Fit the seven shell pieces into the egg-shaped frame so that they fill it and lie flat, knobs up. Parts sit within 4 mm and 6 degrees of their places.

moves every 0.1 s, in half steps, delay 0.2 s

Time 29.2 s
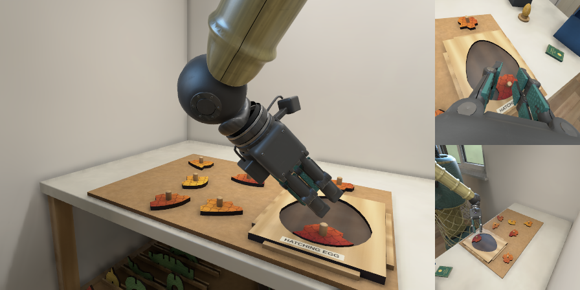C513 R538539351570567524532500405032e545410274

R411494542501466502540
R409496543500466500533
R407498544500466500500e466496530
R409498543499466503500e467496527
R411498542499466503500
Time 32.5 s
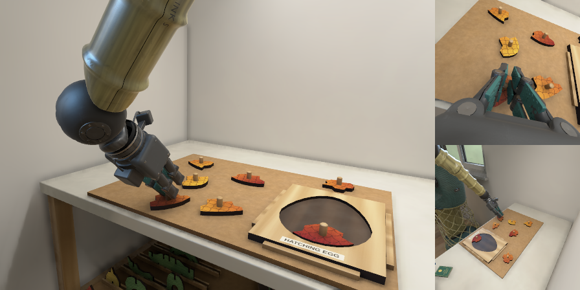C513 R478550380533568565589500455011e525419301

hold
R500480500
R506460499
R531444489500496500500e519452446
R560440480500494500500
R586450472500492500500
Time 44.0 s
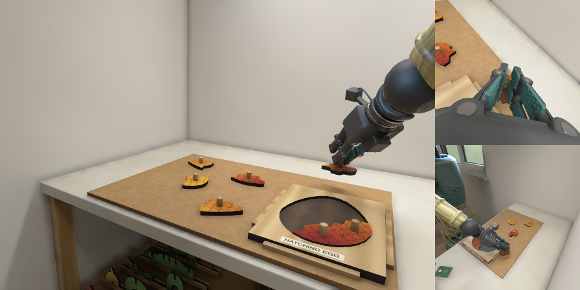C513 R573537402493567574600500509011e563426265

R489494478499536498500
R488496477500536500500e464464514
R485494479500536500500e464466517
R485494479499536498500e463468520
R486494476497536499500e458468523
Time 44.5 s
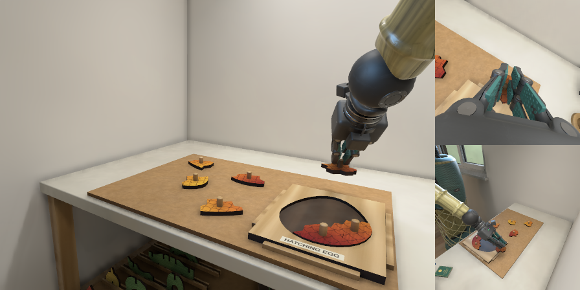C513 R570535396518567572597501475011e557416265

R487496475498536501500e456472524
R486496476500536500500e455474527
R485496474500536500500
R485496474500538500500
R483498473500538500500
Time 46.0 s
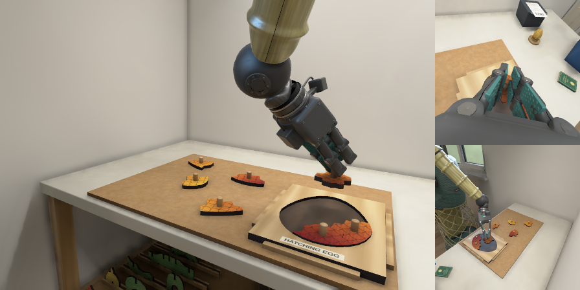C513 R557533372571567523530500405011e527402283

R480544467498524501500
R489544481498514501500
R494532494500506500500
R497518499
hold
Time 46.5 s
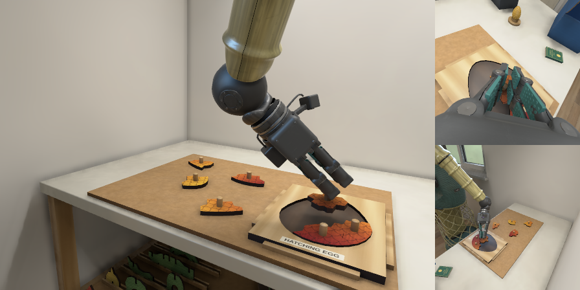C513 R552541363574567504506500400011e524406290

hold
hold
hold
hold
hold
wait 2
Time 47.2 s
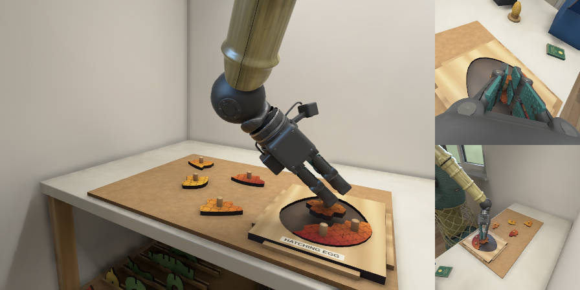C513 R552543363574567504505500400011e524407292

R500502500
R500506500
R501508502
R501508502
R500506500
R499506498
hold
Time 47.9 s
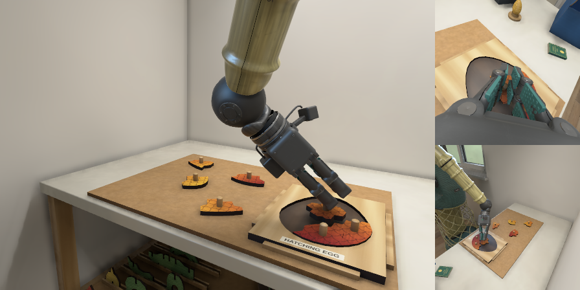C513 R552545363574567504505500400011e524408292

R498504501
R498506501
R499506498499498498500
R500504496
R499502494
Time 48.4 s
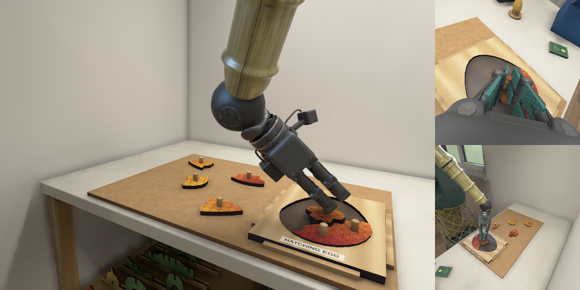C513 R552547363574567504506500400011e524409293

R498502497
R499504498
R499506498
hold
R500500500
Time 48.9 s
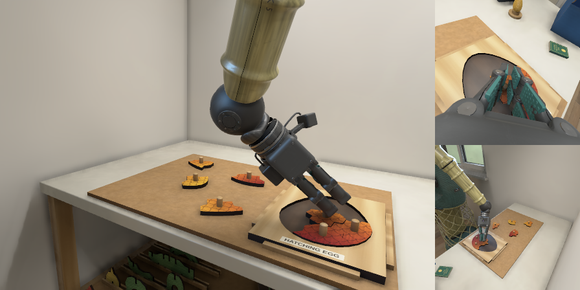C513 R552548362575566504506500400011e524410294

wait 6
R500500500500500500521
hold
hold
hold
hold
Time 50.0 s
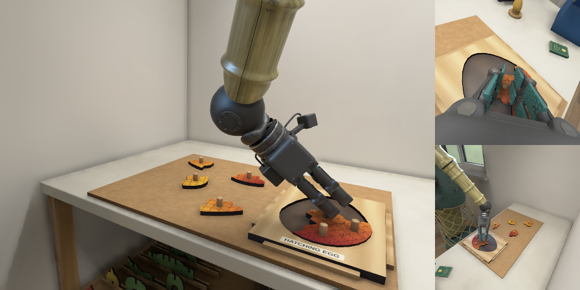C513 R552548362575566504506500400030e524410294

hold
R498482501
R494462506500496500500
R481448530501488502500
R468450555500478500500
R462466569500470500500
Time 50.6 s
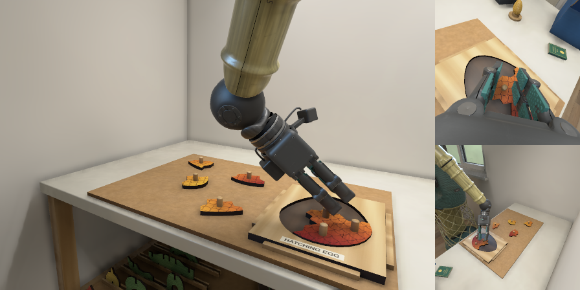C513 R552544363575566505507500400032e524407292

R460482573500466500540
R462490569500464500540
R464494564500462500540
R464498561503462501531
R467500557503462501500
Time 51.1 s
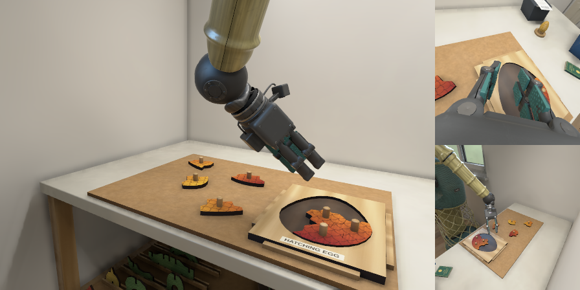C513 R542536380570567524533499406048e520404292

R469500554500462500500
R472500550500460500500e506504499
R472500550501460502500
R472500547501462502500
R475500543500462500500
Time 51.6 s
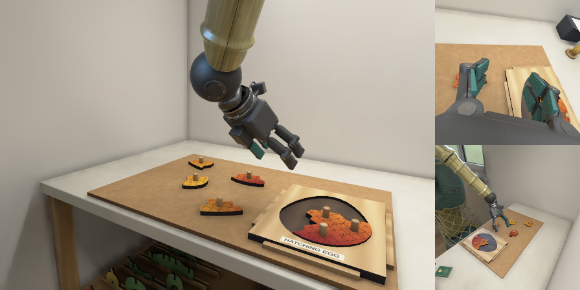C513 R533536395558567547564499423079e521406292

R476502542500462500500
R475502541501462502500
R477504539501462502500
R480506536501464502500
R481506530501468502500e527520498
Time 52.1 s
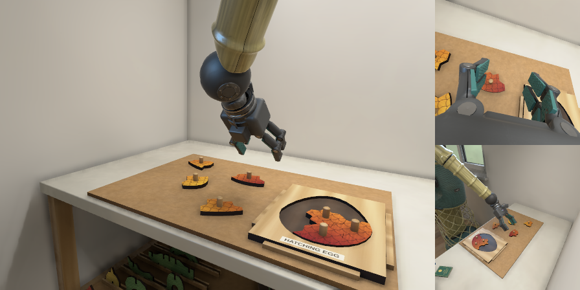C513 R526536407538567564586500449079e526409291

R487510522500478500500
R493512511500486500500
R496510505
hold
hold
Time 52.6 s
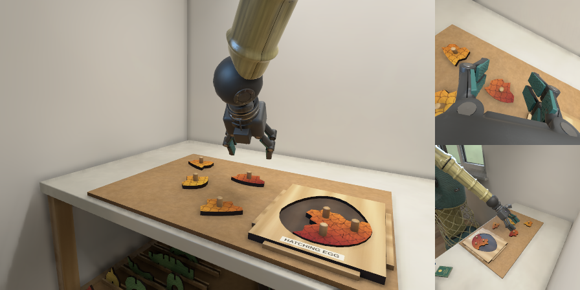C513 R522538414521568571596500471079e531413291

hold
hold
hold
hold
hold
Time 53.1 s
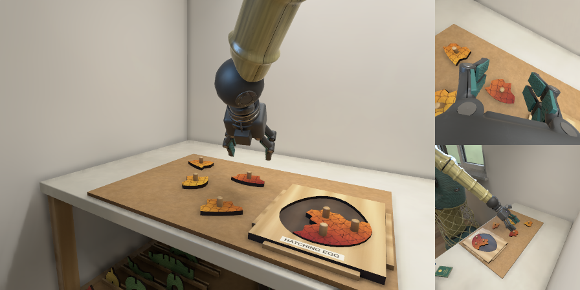C513 R522538414521567571596500472079e532414291

R500508500500500500483
R500518500500500500472
R500530500
R500538500502500499486
R500538500
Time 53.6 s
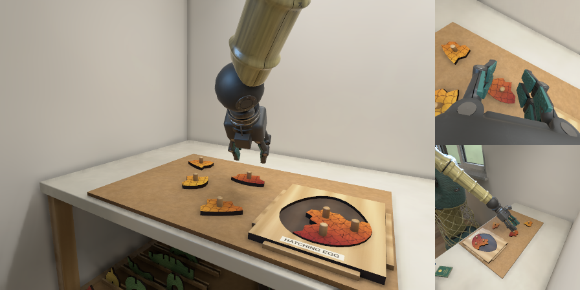C513 R522541414521567571596500472050e533416292

R500534500500500500491
R500522500
R500512500
R500504500
hold
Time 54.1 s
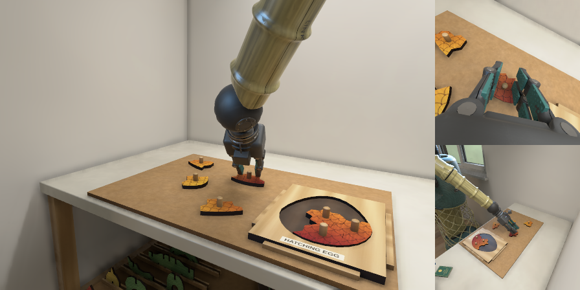C513 R522549414521567571596500472032e538424294

R498500501500500500468
hold
hold
hold
hold
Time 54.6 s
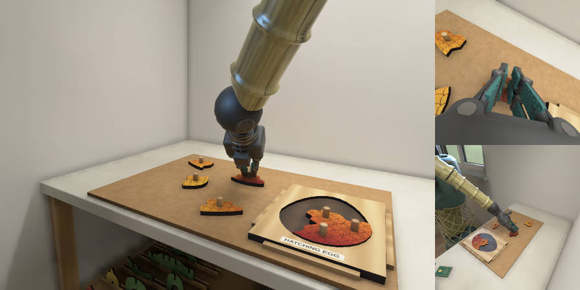C513 R522550414521567571596500472011e538424295

hold
R499482498e488482496
R500462496500504500500e479464489
R504446484500514500500e467446485
R507444470500524500500e457438486
R510456462500532500500e454446490
R511472461499536498500e458460497
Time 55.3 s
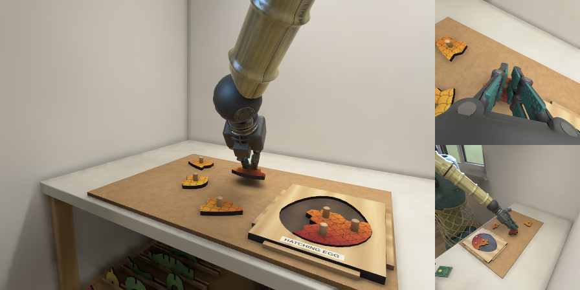C513 R523543413524567571595501468011e535418293

R511484456497536499500e462470499
R512488453500536500500e465472500
R512490451500538500500e468478501
R514492450499538498500e472480503
R513494448497536499500e473482502
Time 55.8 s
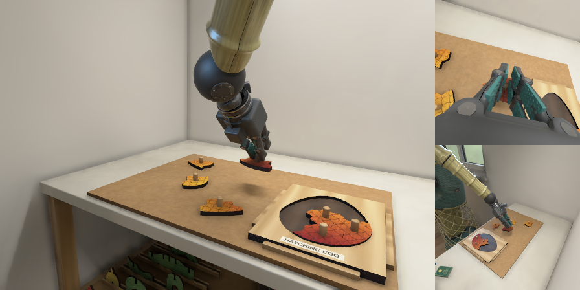C513 R526535401544567560580501441011e525407290

R514496445497536499500
R516496441500538500500
R517498439500538500500
R516500434498536501500
R518500429497536499500
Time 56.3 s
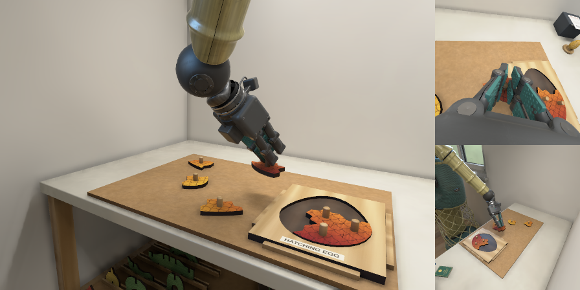C513 R530533387561567542556501417011e520403290

R519504423499536498500
R521512422499534498500
R517532431498528501500e500506507
R513548448498520501500e501518518
R507546470499512498500
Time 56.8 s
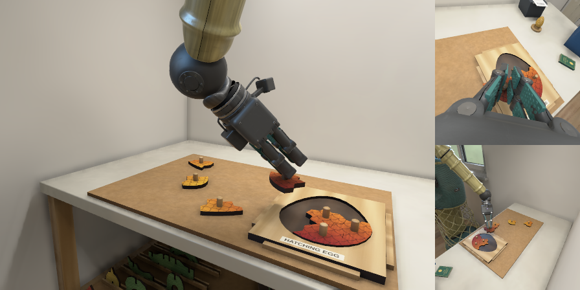C513 R535534368571567521528501404011e519400288

R503534489
R499516498
hold
hold
hold
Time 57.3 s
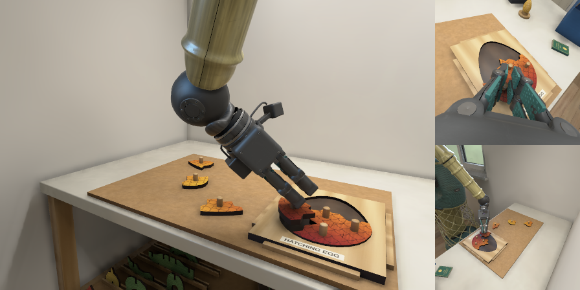C513 R537544361573567513518500402011e519404292

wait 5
R500504500
R500508500
R500510500
R500508500
R500504500
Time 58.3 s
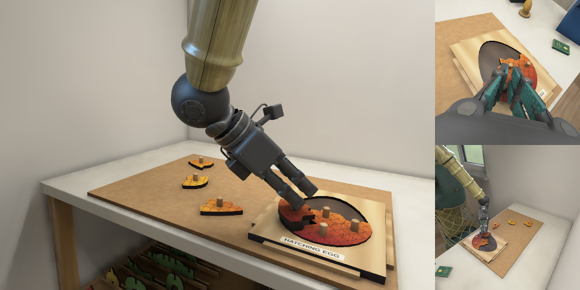C513 R537544361573567513518500402011e519405293

R500504500
hold
R502502499
R503500498
R505500497
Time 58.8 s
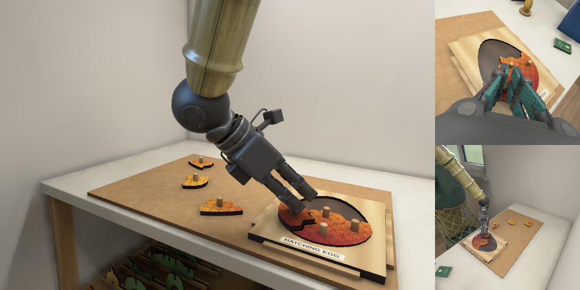C513 R537546361573567513518500402011e519406293

R503500498498498501500
R502502499
R500504500500500500500
R498504501
R498504501
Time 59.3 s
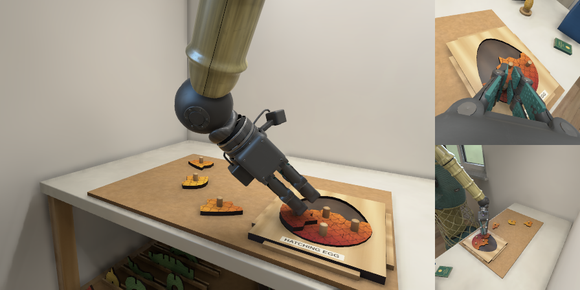C513 R538547360573567514519500402011e520406293

hold
R499504498
R497504499
R498504501
hold
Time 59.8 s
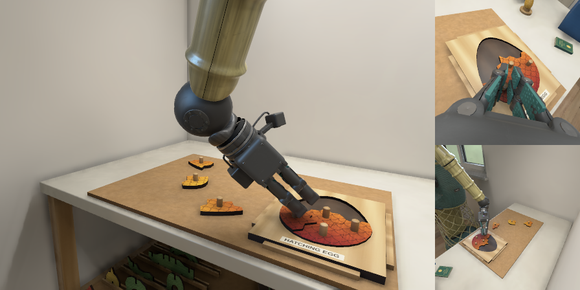C513 R538548360573567514518500402011e520407294

hold
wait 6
R500500500500500500521
hold
hold
hold
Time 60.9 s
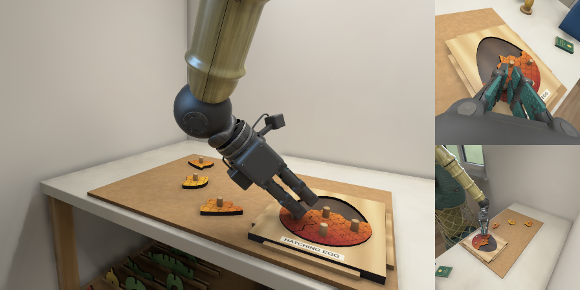C513 R538548360573567514518500402012e520407294

hold
hold
R498480501
R494460509
R478450537
R461454568
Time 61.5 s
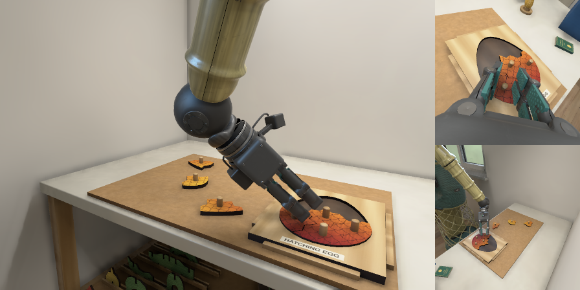C513 R538547360573567514518500402032e520407293

R450468588
R445480594500500500540
R446490596500500500540
R446492596502500499540
R446496596502500499528
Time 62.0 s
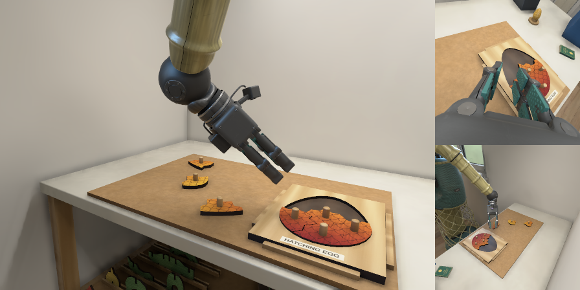C513 R527537378573567513518500402033e513406298

R446496596
R446498596
R446498596
R444498597
R446500596
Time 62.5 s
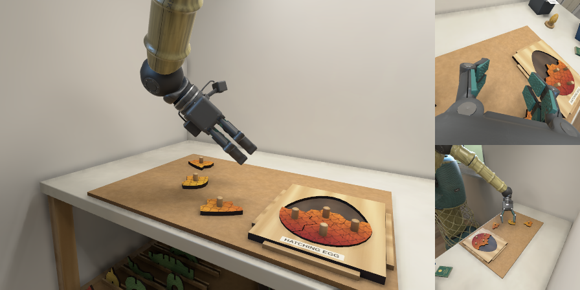C513 R513536404573567513517500402078e501417312

R446502596
R447502595
R452504590
R456506578
R469510554e479560527
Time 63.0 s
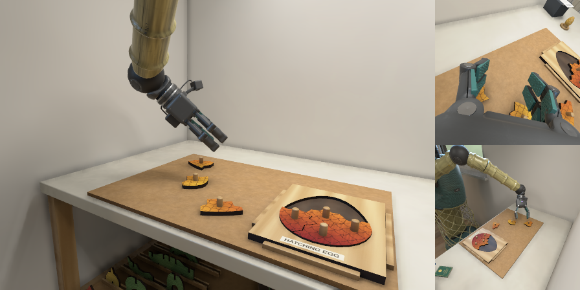C513 R498536430573567512517499402078e488434325

R485512530e500544516
R500508512502500499500e506524506
hold
R499500498
hold
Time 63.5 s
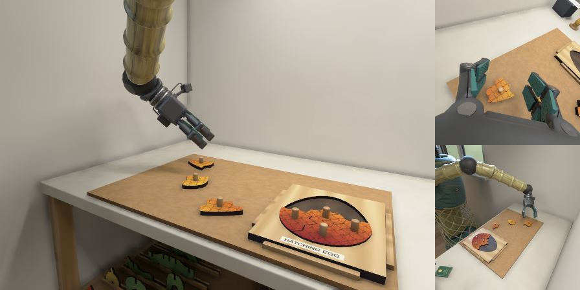C513 R491538443573567513517500402078e483449332

hold
hold
hold
R499508503500500500484
R500518504500500500472
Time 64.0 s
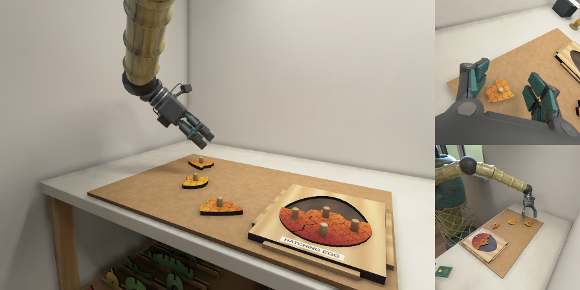C513 R491538443573567513518500402078e483449332

R499530503
R501536502500500500478
R500536500
R500534500500500500491
R498522501
